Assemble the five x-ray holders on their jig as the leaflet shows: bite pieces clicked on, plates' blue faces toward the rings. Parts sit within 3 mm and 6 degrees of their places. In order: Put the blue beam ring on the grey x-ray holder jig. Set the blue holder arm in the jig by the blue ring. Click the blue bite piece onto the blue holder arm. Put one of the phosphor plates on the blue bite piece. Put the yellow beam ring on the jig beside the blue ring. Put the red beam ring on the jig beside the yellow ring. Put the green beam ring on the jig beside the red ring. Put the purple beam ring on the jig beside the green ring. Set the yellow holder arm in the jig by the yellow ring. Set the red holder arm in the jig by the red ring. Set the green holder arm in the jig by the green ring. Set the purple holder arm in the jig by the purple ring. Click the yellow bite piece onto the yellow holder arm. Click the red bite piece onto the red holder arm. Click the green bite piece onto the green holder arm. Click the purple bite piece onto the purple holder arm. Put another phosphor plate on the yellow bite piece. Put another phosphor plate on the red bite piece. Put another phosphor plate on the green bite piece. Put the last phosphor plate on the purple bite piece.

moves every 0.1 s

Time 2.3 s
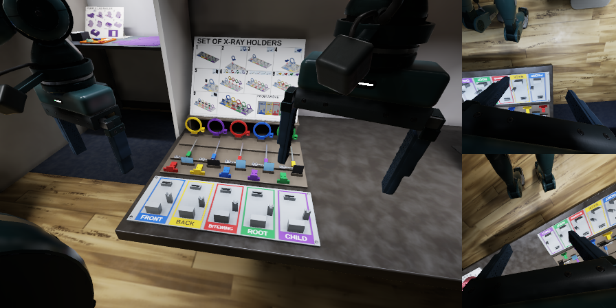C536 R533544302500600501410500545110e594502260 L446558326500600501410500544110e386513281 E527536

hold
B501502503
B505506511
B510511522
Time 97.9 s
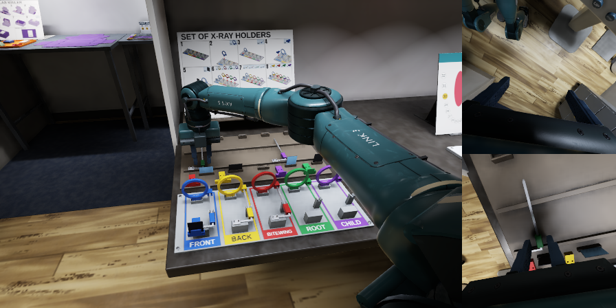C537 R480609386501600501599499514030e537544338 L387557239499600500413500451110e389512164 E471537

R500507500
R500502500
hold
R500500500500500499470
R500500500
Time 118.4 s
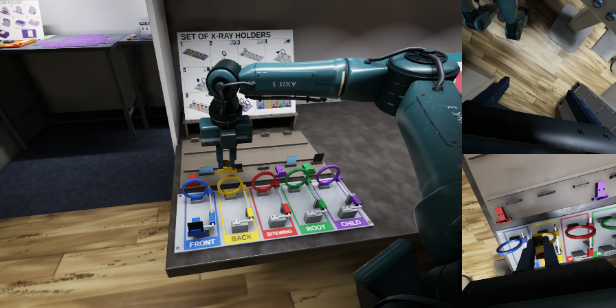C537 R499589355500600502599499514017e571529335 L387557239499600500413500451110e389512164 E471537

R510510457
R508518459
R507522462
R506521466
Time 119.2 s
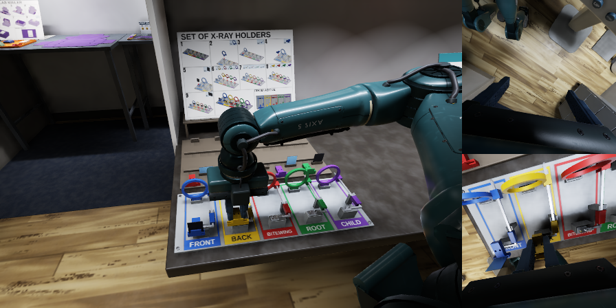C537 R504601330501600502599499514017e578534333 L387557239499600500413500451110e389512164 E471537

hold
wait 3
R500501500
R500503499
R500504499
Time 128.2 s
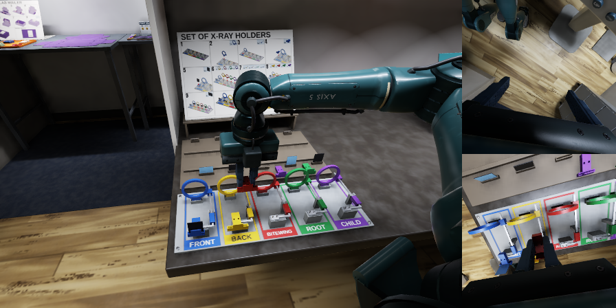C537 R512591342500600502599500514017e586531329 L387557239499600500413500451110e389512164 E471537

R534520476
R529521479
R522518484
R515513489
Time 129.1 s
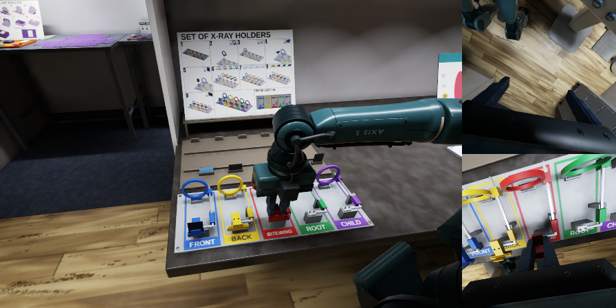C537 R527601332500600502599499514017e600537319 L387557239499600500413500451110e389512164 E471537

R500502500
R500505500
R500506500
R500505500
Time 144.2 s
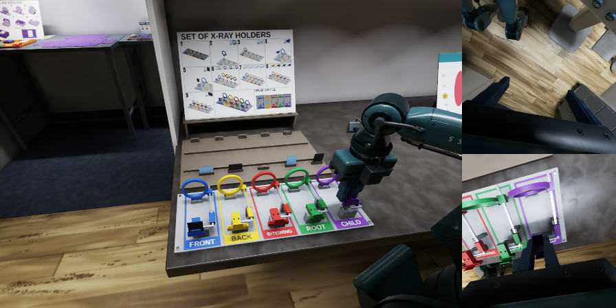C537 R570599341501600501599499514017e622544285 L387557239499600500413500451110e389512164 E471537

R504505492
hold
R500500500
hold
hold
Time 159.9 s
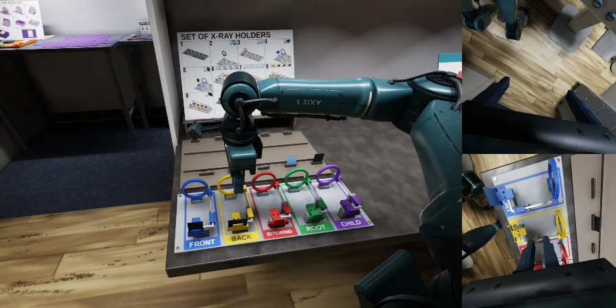C537 R505590345501600500486500599019e579537333 L387557239499600500413500451110e389512164 E471537

R500506562e485501506
R500512558e484502506
R500518550e483504506
R500523542
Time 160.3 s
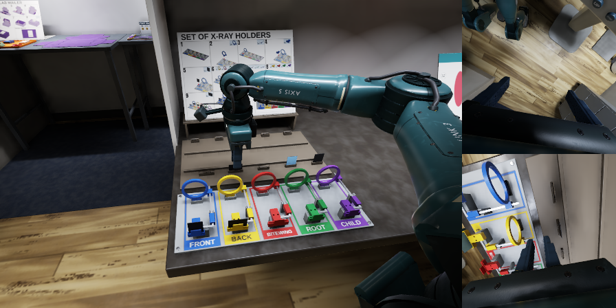C537 R505595369501600500486500599019e572539335 L387557239499600500413500451110e389512164 E471537

R500522533
R500519523
R499512514
R500506506
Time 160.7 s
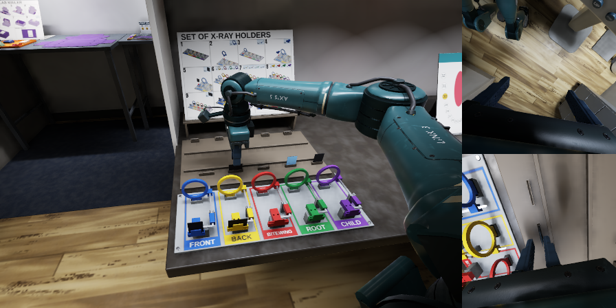C537 R505602379501600500485500599019e567542337 L387557239499600500413500451110e389512164 E471537

hold
R500500500
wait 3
R499499500
hold
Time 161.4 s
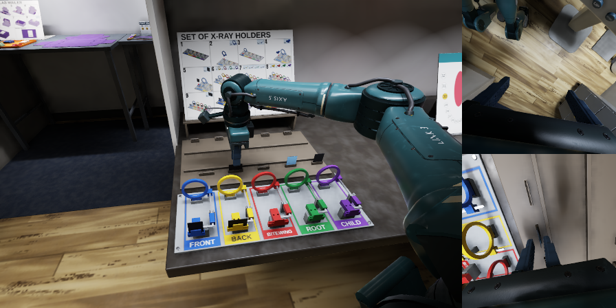C537 R505603380501600501485499599019e567542337 L387557239499600500413500451110e389512164 E471537

hold
hold
R500506500
R500511500
R500513500
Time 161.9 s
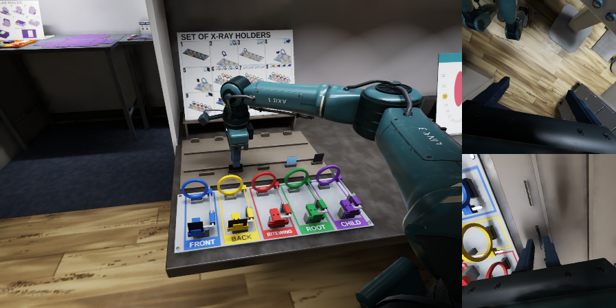C537 R505605380501600501485499599019e566543337 L387557239499600500413500451110e389512164 E471537

R500511500
R501507500
hold
R500500500
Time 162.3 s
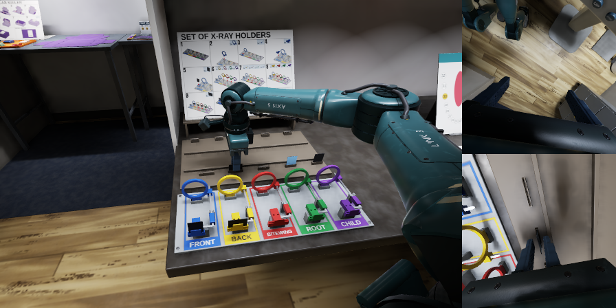C537 R505608380501600501485499599019e566544337 L387557239499600500413500451110e389512164 E471537

R500500500500500500481
hold
R500500500
hold
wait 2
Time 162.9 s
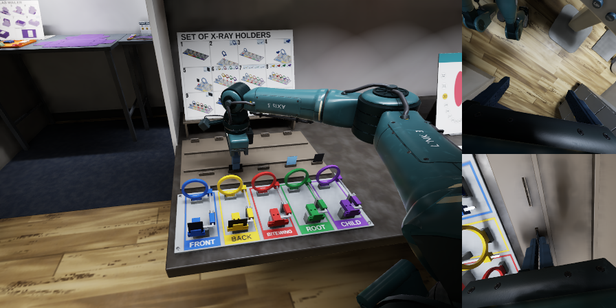C537 R505608380501600501485499599001e566544337 L387557239499600500413500451110e389512164 E471537

hold
hold
hold
hold
R500493500
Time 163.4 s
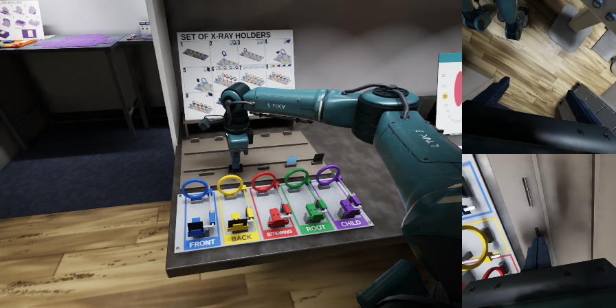C537 R505608380501600501485499599000e566544337 L387557239499600500413500451110e389512164 E471537

R500487498
R503481491
R506478482
R509472473
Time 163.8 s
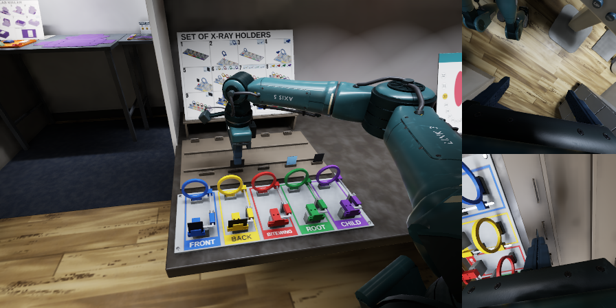C537 R507599375501600501485499599000e570541336 L387557239499600500413500451110e389512164 E471537

R512469464
R515469458
R517472455
R521483452
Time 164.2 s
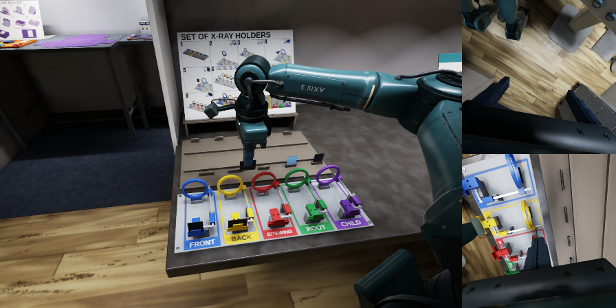C537 R513587357501600502485498599000e582537331 L387557239499600500413500451110e389512164 E471537

R524494451e532497482
R524504452
R522509455
R519512460
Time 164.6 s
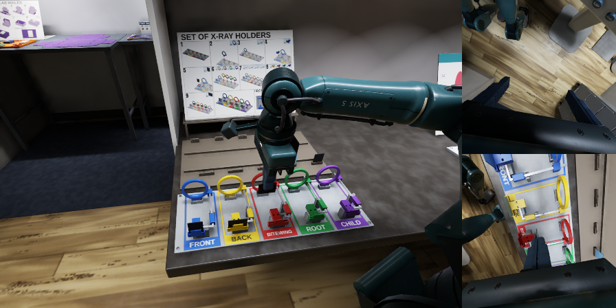C537 R523588337501600502485498599000e595537324 L387557239499600500413500451110e389512164 E471537

R516512465
R511510474
R508507482
R504504491
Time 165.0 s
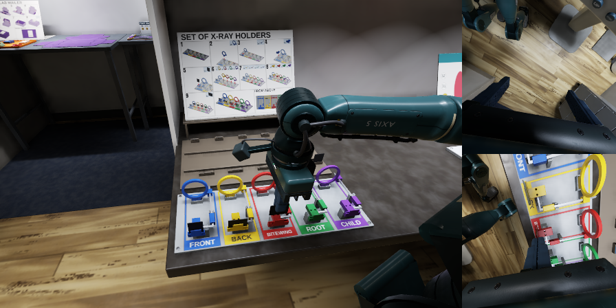C537 R527592328501600501486499599000e601539319 L387557239499600500413500451110e389512164 E471537

hold
hold
hold
R500501500
R500503500499501499500
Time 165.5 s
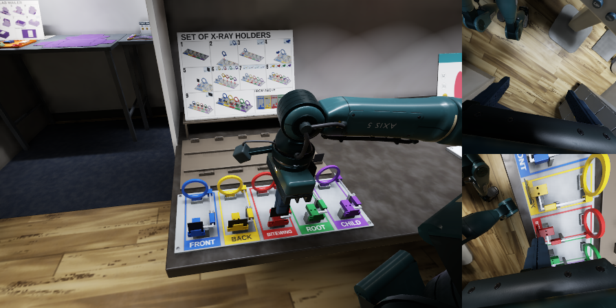C537 R527593327501600501486499599000e601539318 L387557239499600500413500451110e389512164 E471537

R500505500
R500505500500500500500
R501506500
R501506499
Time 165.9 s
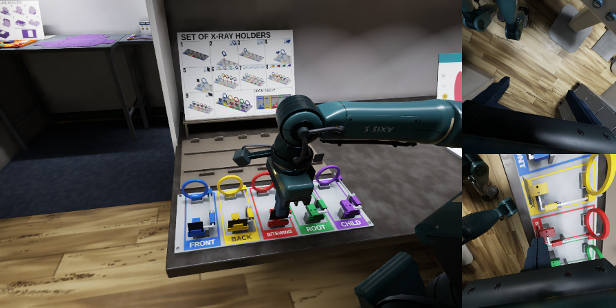C537 R527595327501600501486500599000e601540318 L387557239499600500413500451110e389512164 E471537

R500506499
R499505500
R500505500
R500503500
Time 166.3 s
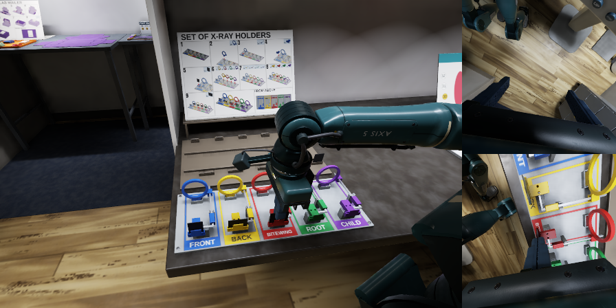C537 R527597327501600501486500599000e601540318 L387557239499600500413500451110e389512164 E471537

R500502500
hold
R500501500
R500502500
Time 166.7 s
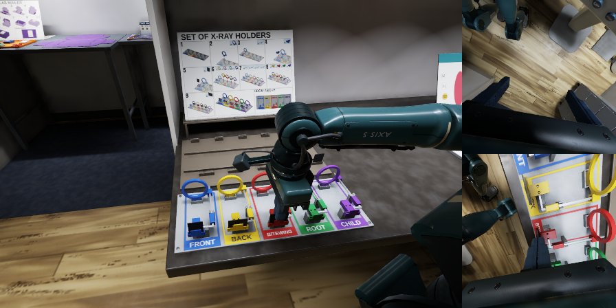C537 R527598327501600501486499599000e601541318 L387557239499600500413500451110e389512164 E471537

R500500500
hold
hold
hold
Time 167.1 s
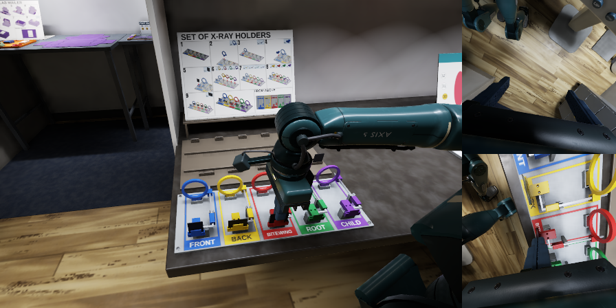C537 R527597327501600501486499599000e601541318 L387557239499600500413500451110e389512164 E471537

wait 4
R500500501
hold
R500501500
hold
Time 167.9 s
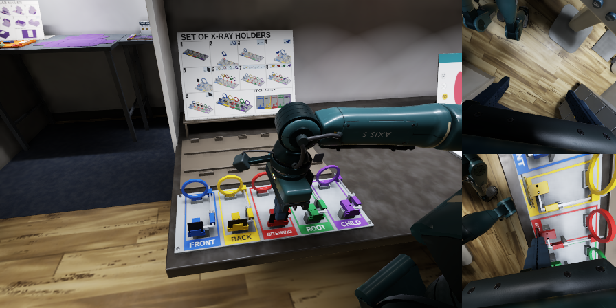C537 R527598327501600501486499599000e601541318 L387557239499600500413500451110e389512164 E471537

R500502500
hold
R500501500
R500502500
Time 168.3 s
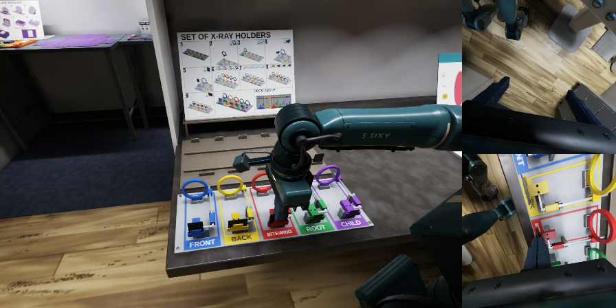C537 R527598327501600501486499599000e601541318 L387557239499600500413500451110e389512164 E471537

R500503500
hold
R501501500
hold
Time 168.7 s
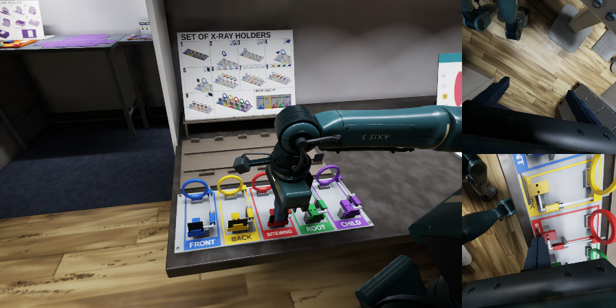C537 R527599327501600501486499599000e601541318 L387557239499600500413500451110e389512164 E471537

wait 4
R499500501
R499499502
hold
hold
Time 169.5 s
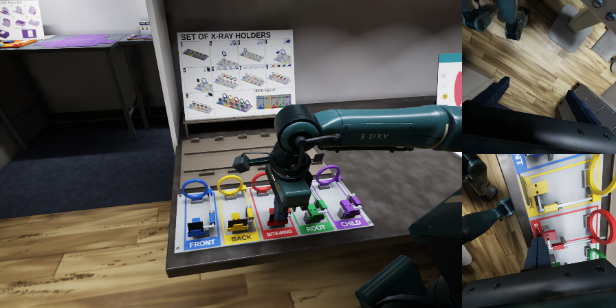C537 R527599328501600501486500599000e601541319 L387557239499600500413500451110e389512164 E471537

R500500500500500500516
hold
hold
hold
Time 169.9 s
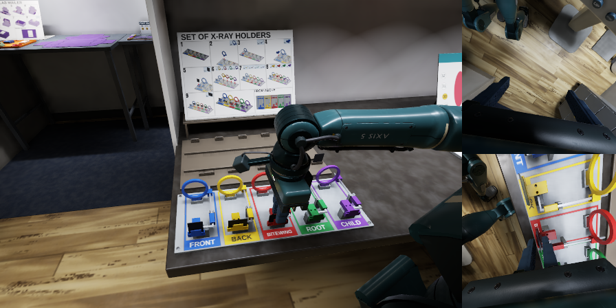C537 R527599328501600501486500599016e601541319 L387557239499600500413500451110e389512164 E471537

hold
R500496500500501500500
R500489501500502500500
R502485508500509500500
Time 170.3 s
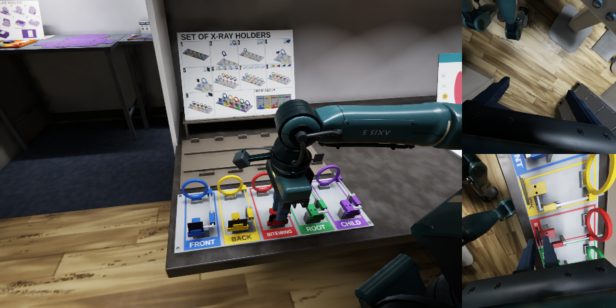C537 R527596328501600501489499599016e601541319 L387557239499600500413500451110e389512164 E471537

R506486516500520500500
R508490522500531500500
R509493525501539500500
R509496526501543500500
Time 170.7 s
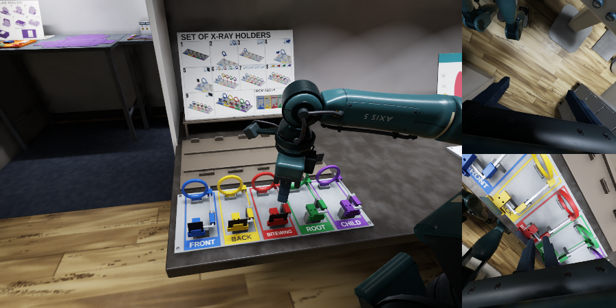C537 R531592338501600501536499593016e602540317 L387557239499600500413500451110e389512164 E471537

R509498525500544500500
R509499525500545500500
R509499524501545500500
R508499524501544500500e499498500
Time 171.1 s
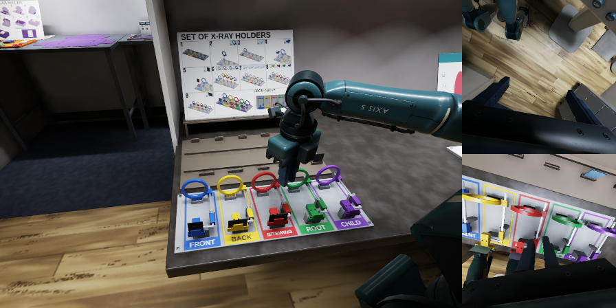C537 R535591348501600501585499552016e603540317 L387557239499600500413500451110e389512164 E471537

R508498524501544500503e498497501
R508498525500545500500e498497502
R509499524500544500500
R509499524501544500500
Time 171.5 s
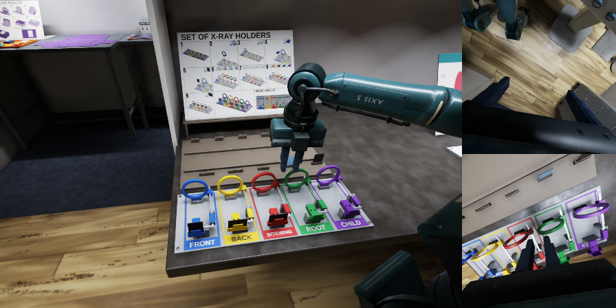C537 R539591358501600500599499489019e602539318 L387557239499600500413500451110e389512164 E471537

R509499525501545500500
R508500525500544500500
R509501526500544500500
R510505528501544500500
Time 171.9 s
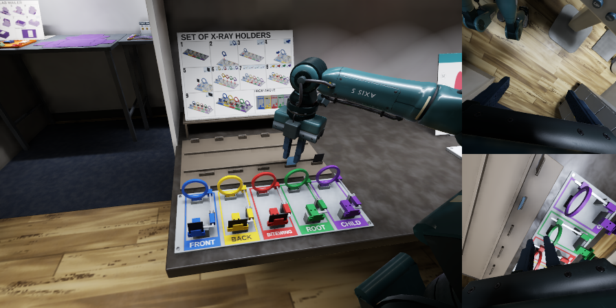C537 R542591369501600500572500431019e600540320 L387557239499600500413500451110e389512164 E471537

R511512532501543500500
R512518533501538500500e490501508
R512521531501533500500e490501509
R509519525501525501500
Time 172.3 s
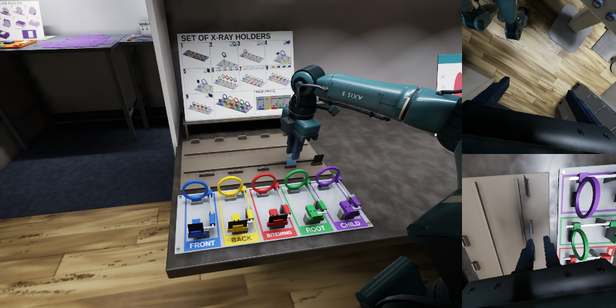C537 R547599382501600501527501404019e595541323 L387558239499600500413500451110e389513164 E471537

R506515518500517501500
R504508511500510500500
hold
R501501501
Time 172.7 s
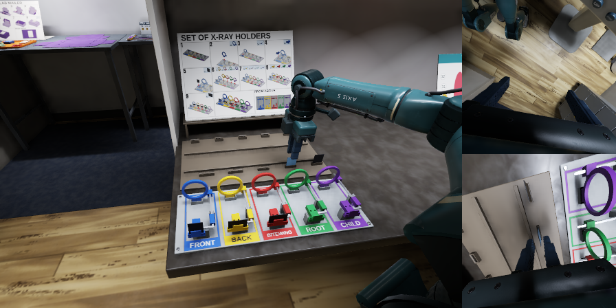C537 R549602386501600501514501401019e593542325 L387558239499600500413500451110e389513164 E471537

R500500500
hold
R500504500
R501510500
R501514499
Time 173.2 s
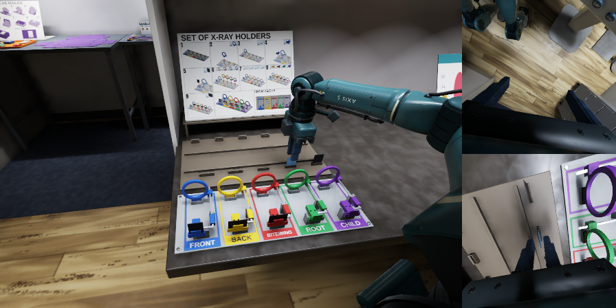C537 R549604386501600501515501401019e593543325 L387558239499600500413500451110e389513164 E471537

R500513499
R500510500
hold
hold
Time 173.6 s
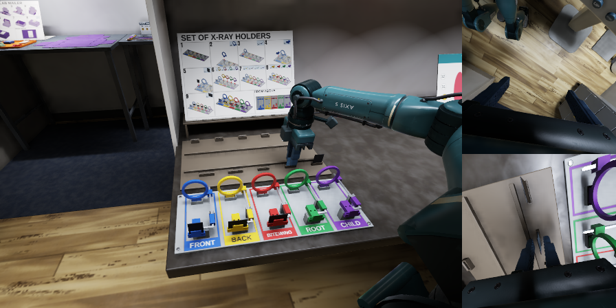C537 R549608386501600501515501401019e593544325 L387558239499600500413500451110e389513164 E471537

R500499500500500500481
hold
R500500500
hold
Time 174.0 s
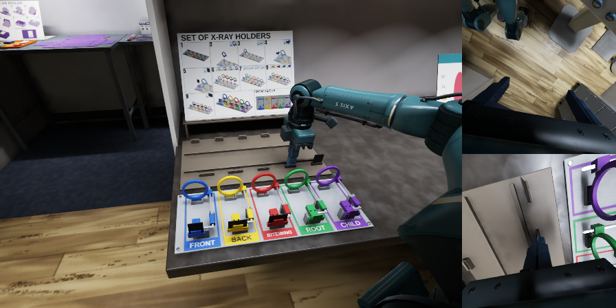C537 R549608386501600501515501401001e593544325 L387558239499600500413500451110e389513164 E471537

hold
hold
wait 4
R501494500
R501487499500498500500
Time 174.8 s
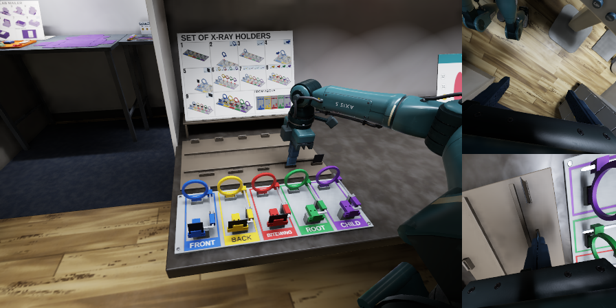C537 R549607386501600501515501401000e593544325 L387558239499600500413500451110e389513164 E471537

R500482495500489500500
R500480490500478500500
R500478484500467500500
R500475480500459499500
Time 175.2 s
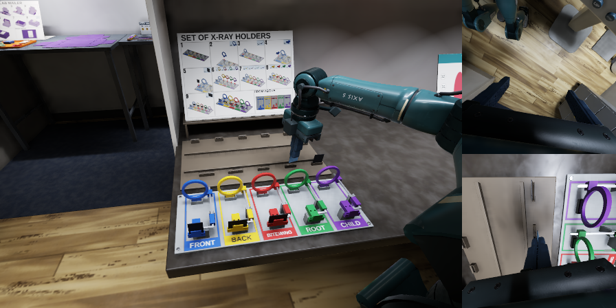C537 R549599382501600501543501410000e596542323 L387558239499600500413500451110e389513164 E471537

R500475479499456499500
R500477479499456500500
R500482479499455500500
R500486479500455500500
